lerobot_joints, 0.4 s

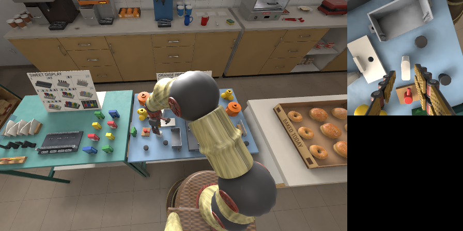R joints -38 16 36 95 -1 34 -38, 450 329 110, 1 0 -100, -97 23 -1, 41. Torso joints 256. Base. Camera 46 200 933, 53 3 -84, 6 -100 0
{"j1.pos": -38.2, "j2.pos": 15.7, "j3.pos": 35.7, "j4.pos": 94.6, "j5.pos": -0.6, "j6.pos": 33.5, "j7.pos": -38.1, "grip.pos": 31, "t1.pos": 255.8, "forward.pos": 0.0, "left.pos": 0.0, "turn_left.pos": 0.0}

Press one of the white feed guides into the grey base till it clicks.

{"j1.pos": -38.2, "j2.pos": 16.7, "j3.pos": 36.2, "j4.pos": 94.2, "j5.pos": -0.3, "j6.pos": 32.3, "j7.pos": -38.2, "grip.pos": 31, "t1.pos": 255.8, "forward.pos": 0.0, "left.pos": 0.0, "turn_left.pos": 0.0}
